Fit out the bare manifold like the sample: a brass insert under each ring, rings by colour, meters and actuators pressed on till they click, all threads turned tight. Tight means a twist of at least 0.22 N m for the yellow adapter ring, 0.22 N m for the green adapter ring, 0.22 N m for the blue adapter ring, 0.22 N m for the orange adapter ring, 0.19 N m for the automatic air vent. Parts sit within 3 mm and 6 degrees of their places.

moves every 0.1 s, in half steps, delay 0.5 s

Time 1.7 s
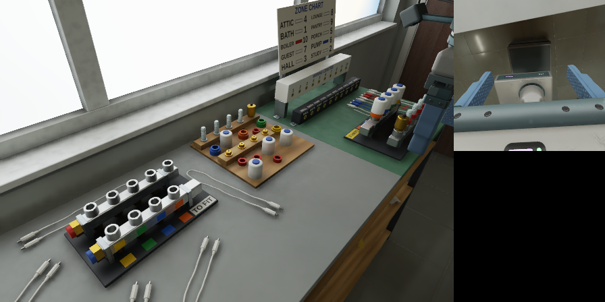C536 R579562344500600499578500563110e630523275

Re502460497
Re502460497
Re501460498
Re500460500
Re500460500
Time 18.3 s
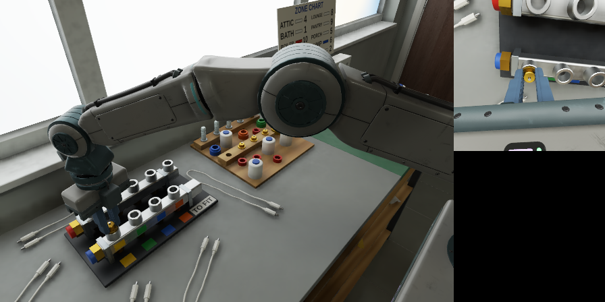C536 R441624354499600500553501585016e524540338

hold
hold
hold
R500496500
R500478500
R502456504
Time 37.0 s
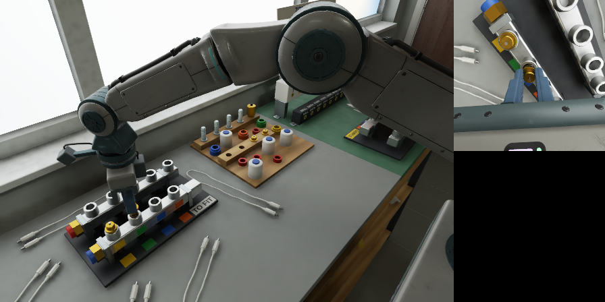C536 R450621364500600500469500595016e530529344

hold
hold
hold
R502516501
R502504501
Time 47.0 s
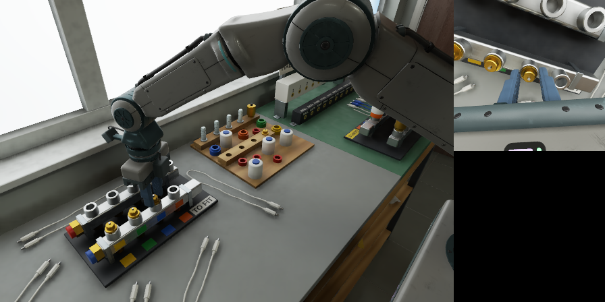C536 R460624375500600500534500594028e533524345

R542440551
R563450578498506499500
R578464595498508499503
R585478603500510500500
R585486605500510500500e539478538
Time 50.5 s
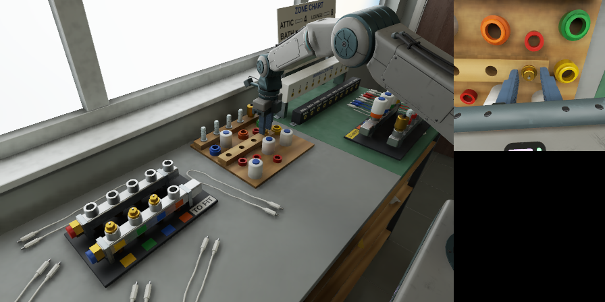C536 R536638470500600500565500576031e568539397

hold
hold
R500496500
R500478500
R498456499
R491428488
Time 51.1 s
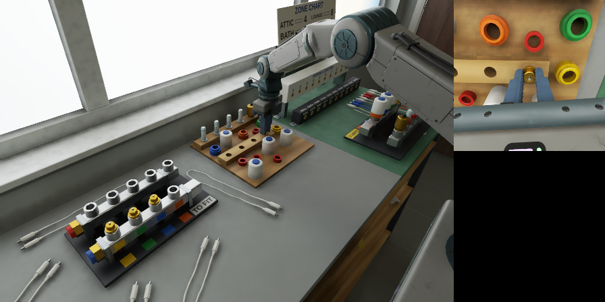C536 R536638470500600500565500576016e568539397

R481408475
R463406450500498500500
R446418429
R433436414498496499500
R428448407498496499500
R425460405500496500500
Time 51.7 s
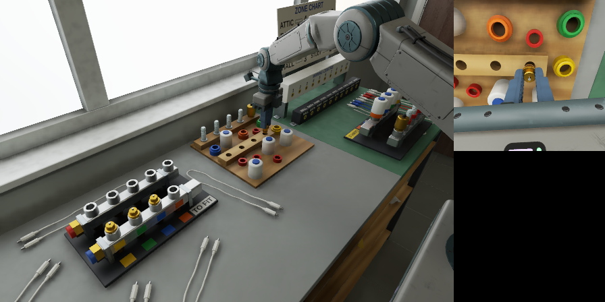C536 R536629469500600500565500576016e568533395

R423466404500496500500
R423474401498494499500
R423480401e466478440
R423484401500496500500
R421488400500496500500
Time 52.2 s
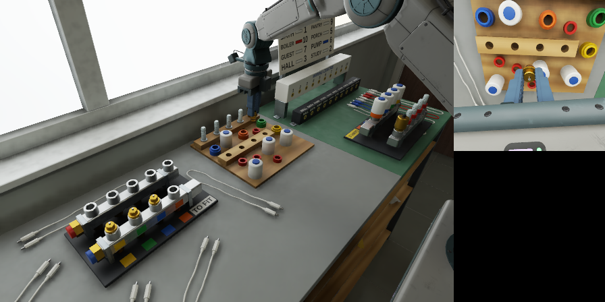C536 R519608448500600500563500578016e562513377

R420494401500494500500
R420500401
R421508400499496502500
R423516401499496502500
R428528410
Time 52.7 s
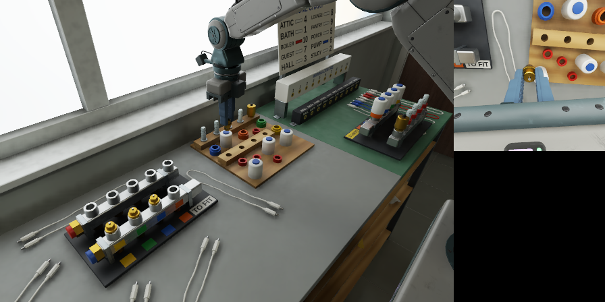C536 R498602421500600500559499581016e554507362

R435538421500498500500
R457542445
R477538471500498500500
R495524491
hold
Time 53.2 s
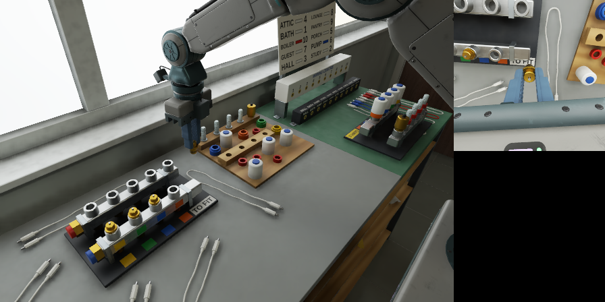C536 R477604395500600500556500583016e544510350

hold
R500498500
R499504502
R500522500
R500540500
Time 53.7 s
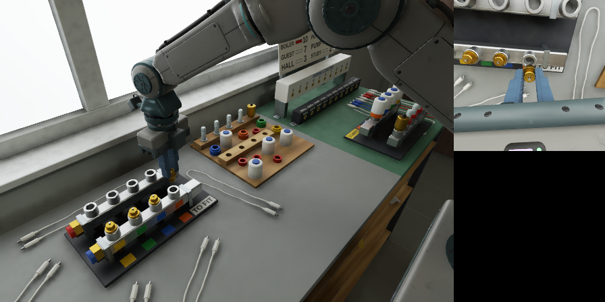C536 R469613384501600500555499583016e539515347

R500542500
R500536500
R502528501
R502528501
R502536501500500500500
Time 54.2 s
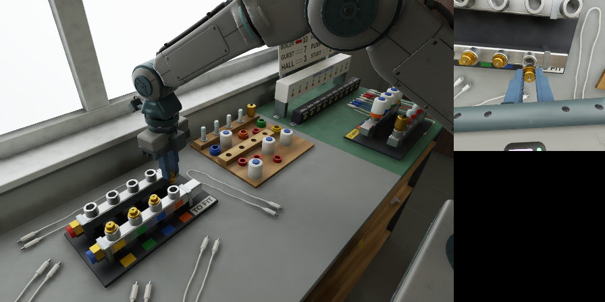C536 R469616384500600500555500583016e538517348

R500540500
R500530500
hold
hold
R502516501
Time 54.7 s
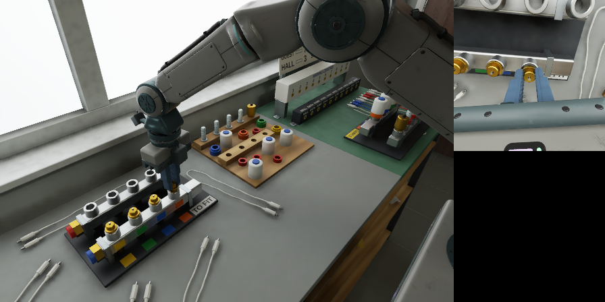C536 R469623385500600500555500583016e536519349

R502504501
R502500501
R500500500500500500512
hold
hold
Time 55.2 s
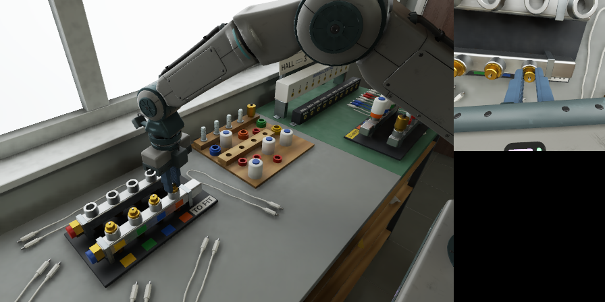C536 R469624385500600501555500583016e536520349

hold
R502496501
R502478501
R505456504
R523442526500496500500
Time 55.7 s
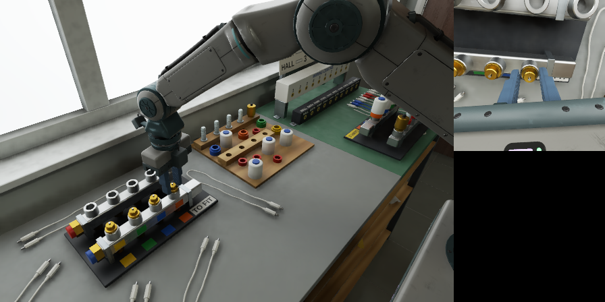C536 R469624385500600500555500584028e536520349

R543440552500490500500
R566450578498484499500
R581466594498478499520
R586478604500474500500
R588486605500470500500
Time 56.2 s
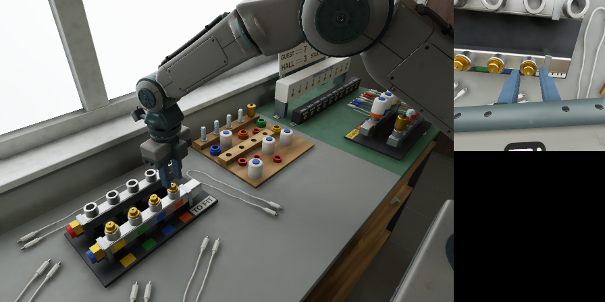C536 R471616387500600501554500584028e539515349

R588494605501468498500
R586500604501466498500e540502552
R586502604500466500500e542508553
R588506605500464500500
R589510606500464500500
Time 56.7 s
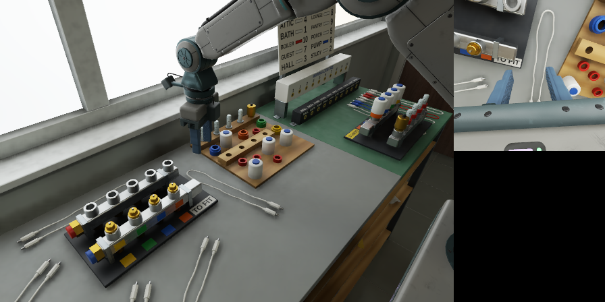C536 R489608409500600500538500592048e550509359

R586514604500464500500
R585518605503464500500
R586524604503464500500
R586530604500468500500
R583536601500470500500
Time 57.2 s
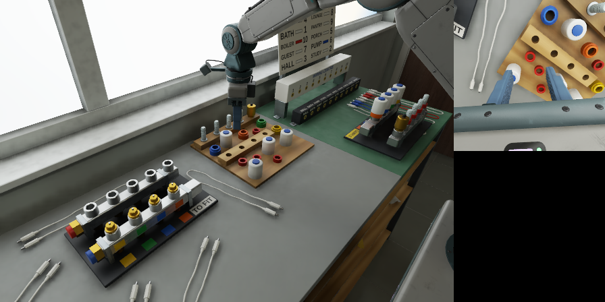C536 R515609439500600499504501600048e565511377

R577548594500474500500
R566556580502478501500
R546558554503484500500
R526548528501490498500
R507526511
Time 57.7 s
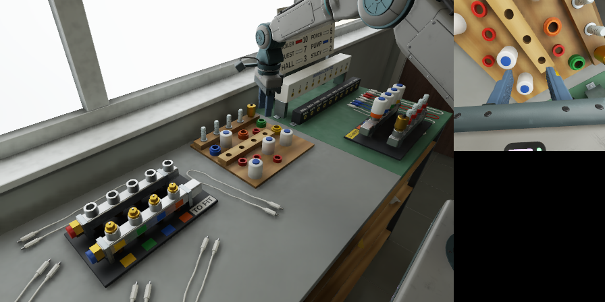C536 R535614464500600499475500597048e574520391

R500508503
hold
hold
R500500500
hold
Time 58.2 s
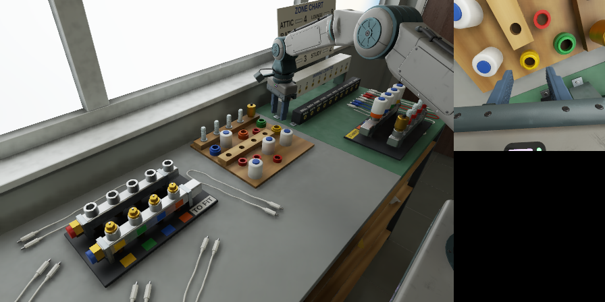C536 R548628480500600500460500592048e581539404

R500512500
R497532498
R497550498
R498558499
R500552500
R500540500
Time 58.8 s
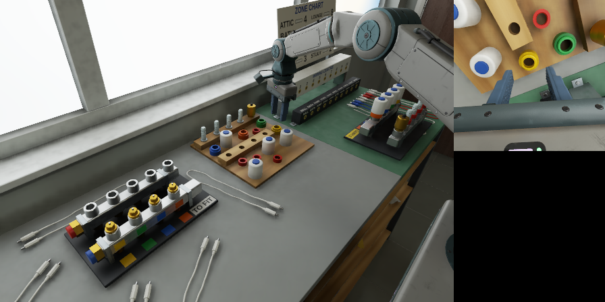C536 R548628480500600500460500592048e581540404

R500524500
hold
hold
hold
hold
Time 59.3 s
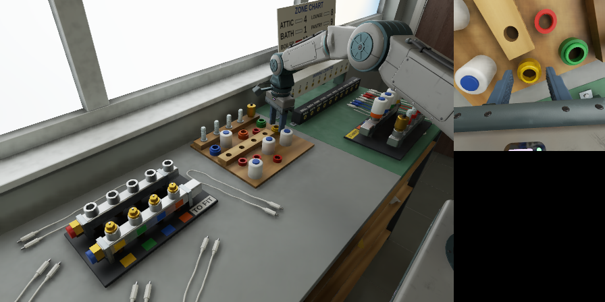C536 R548641479500600500460500592048e580547405

R500500500500500500482
hold
hold
hold
R500496500
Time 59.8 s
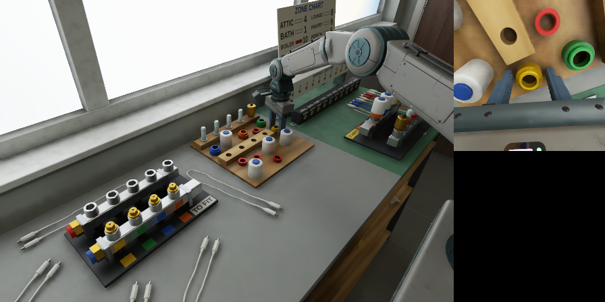C536 R548643479500600500460500592048e580548406

R500478500502500501492
R495454493502498501500
R478430473500488500500
R457416451498474499500
R439418429498464499500
R427432415500458500500
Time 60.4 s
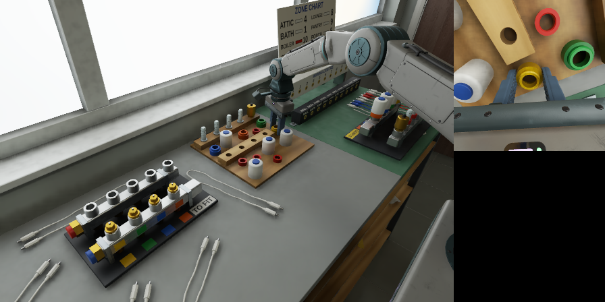C536 R548643479500600500460500592037e580548406

R421446407500452500500
R418454404498448499500
R416460403498444499500
R416466403500440500500
R416470400500438500500
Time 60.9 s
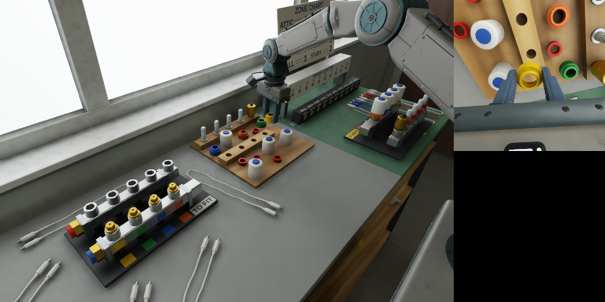C536 R536622465500600501439499579037e577526396

R414474399500436500500
R414478399498434499500
R414480402500434500500e466488466
R416482400499432502500e463494466
R412484398499432502500e462500470
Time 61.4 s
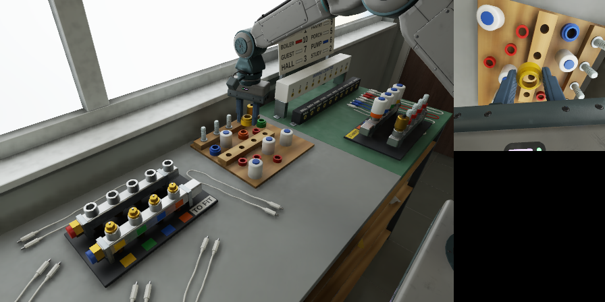C536 R513612439500600501407500537037e571514384

R414488399500432500500
R413492401500434500500
R414494399500436500500
R411496399500438500500
R412500398500440500500
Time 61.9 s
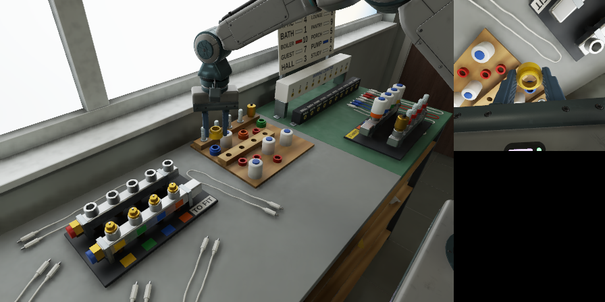C536 R493607415500600500402500482037e564511377

R414504399500442500500
R414508399499446502500
R414512402499450502500
R416522406500456500500
R424532415502462501500
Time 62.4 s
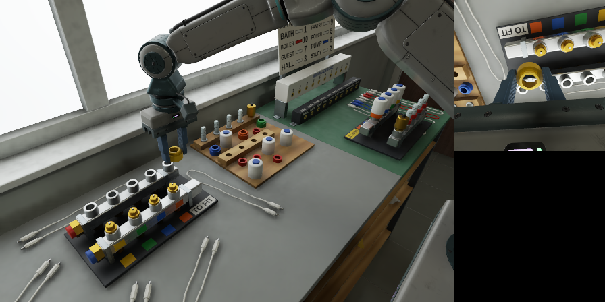C536 R467605385500600500434500425037e548517367

R447538438500472503500
R470536466499484502500
R489522489500492500500
R497508498500498500500
hold
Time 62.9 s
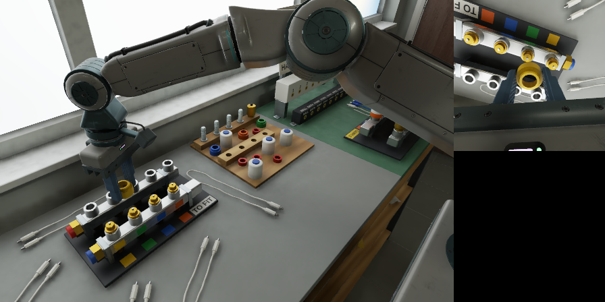C536 R445610359501600500473500404037e531534354

hold
hold
hold
R502518497
R504536495
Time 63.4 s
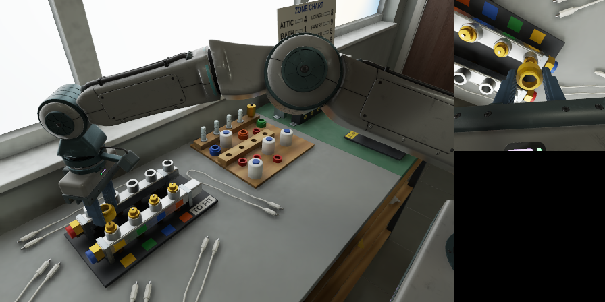C536 R441615354500600500481500402037e527540350

R502542497
R500534500
R500528500
R500524500
R500514500
hold
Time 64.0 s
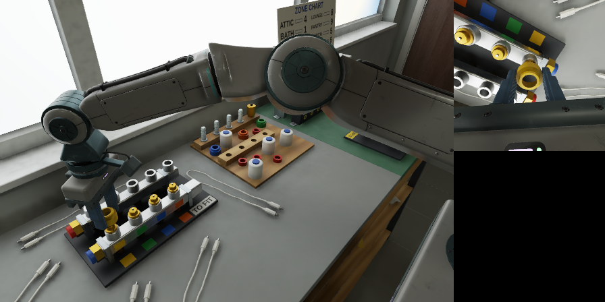C536 R441619354500600500480500402037e527541351

hold
R500506500500546500500
R500506500500592500500
R500506500500612500500
R500506500500614500500
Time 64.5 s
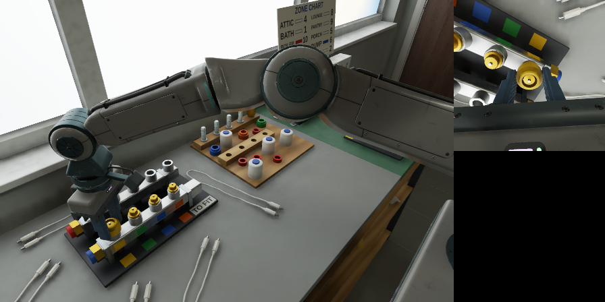C536 R441626354500600500480500402036e526544351

R500506500499614502500
R500506500499614502500
R500506500499614502500
R500506500500614500500
R500506500500616500500
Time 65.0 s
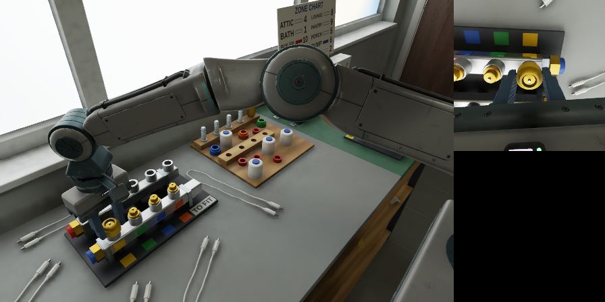C536 R441626354500600500426500433036e526542348

R500506500499616502500
R500506500499614502500
R500506500500614500500
R500506500498614499500
R501506498498614499500
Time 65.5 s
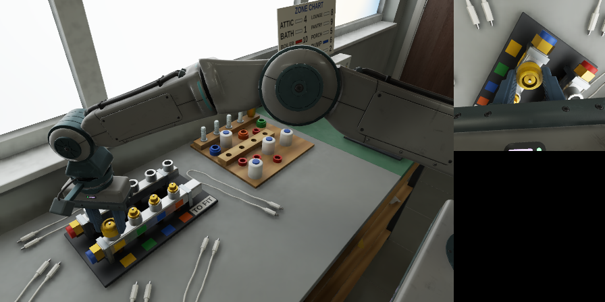C536 R441626354500600500405500530036e525541344

R501506498498614499500
R501506498497616500500
R501506498497616500500
R501506498497614500500
R501506498497614500500
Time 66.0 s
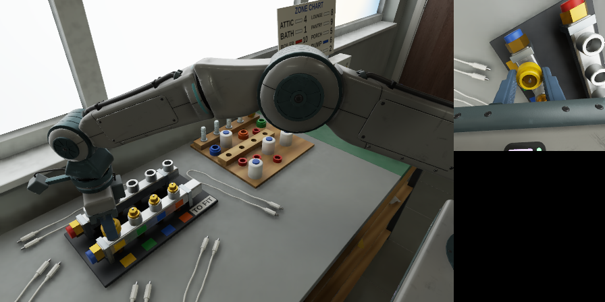C536 R441626354500600500478500597036e524540339

R501506498497614500500
R501506498497614500500
R501506498497614500500
R500506497500616500500
R500506497500608500500
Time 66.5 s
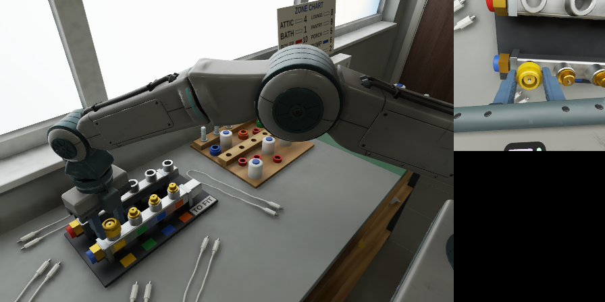C536 R441626354500600501566500575036e523540336

R500504497499568502500
R500504497499526502500
hold
hold
R500504497500500500511
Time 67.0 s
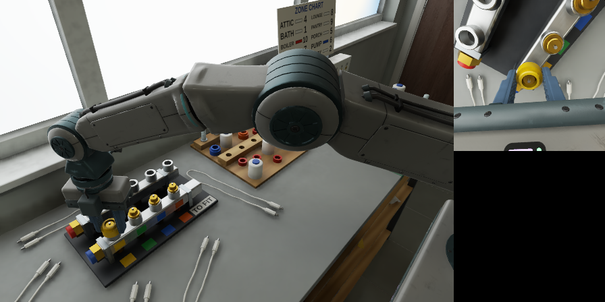C536 R441626354500600501596500471036e522541331

hold
hold
hold
R502500501500494500500
R500500500500458500500
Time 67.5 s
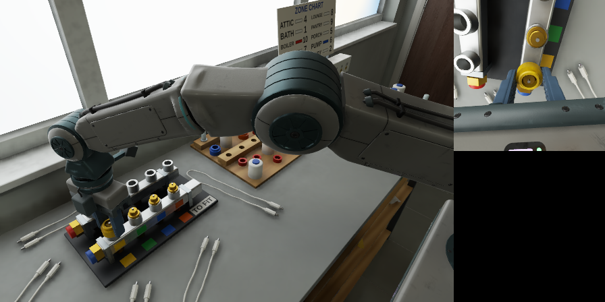C536 R441626354500600500588500453036e522541330

R500500500500418500500
R500498500500398500500
R502500501500394500500
R500500500500394500500
R502498501500394500500
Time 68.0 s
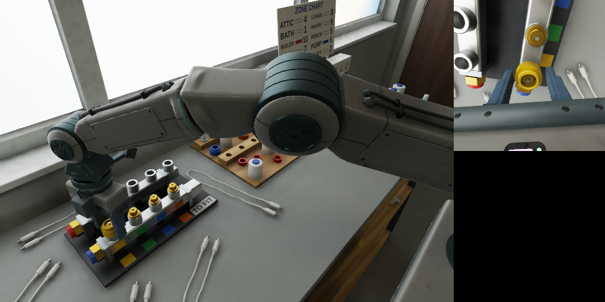C536 R441626354500600500589500454047e522541330

R502498501500394500500
R500500500500394500500
R500500500500394500500
R500500500500394500500
R502498501502394501500
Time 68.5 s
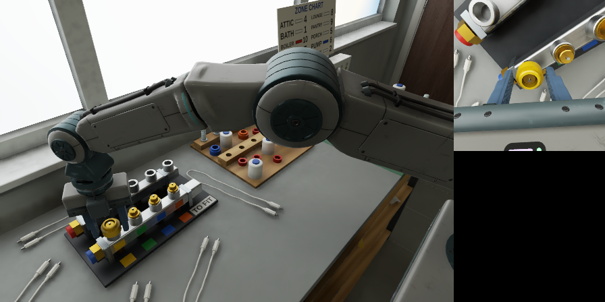C536 R441626354500600500588500548047e523540335

R500500500502394501500
R500500500500394500500
R499500502500394500500
R502500501500394500500
R502500501502394501500
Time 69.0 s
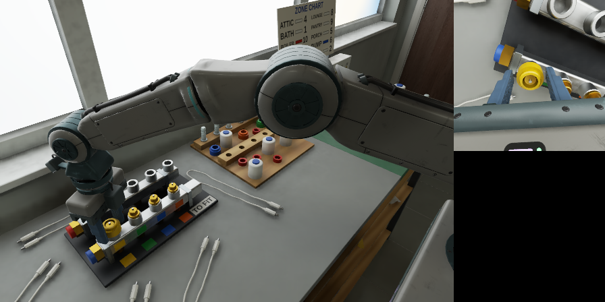C536 R441626354500600500509500600047e524540339

R500500500502394501500
R500500500501394498500
R500500500501394498500
R500500500500394500500
R502498501500394500500
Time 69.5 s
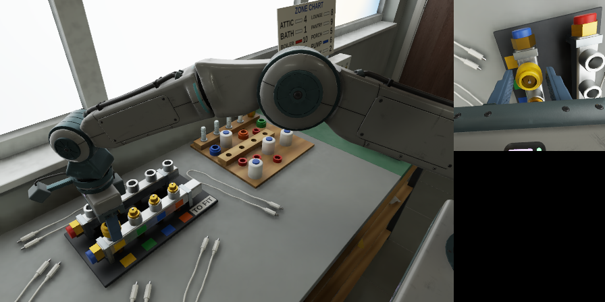C536 R441626354500600500429500570047e525540343

R500498500500394500500
R499500502502394501500
R499500502502402501500
R500500500500438500500
hold
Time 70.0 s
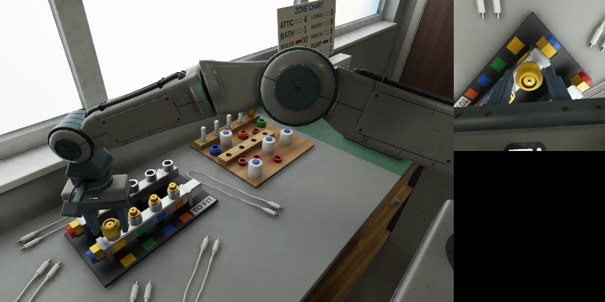C536 R441626354500600500405500470047e525542347

R502500501500496500500
hold
hold
R500500500500502500483
hold
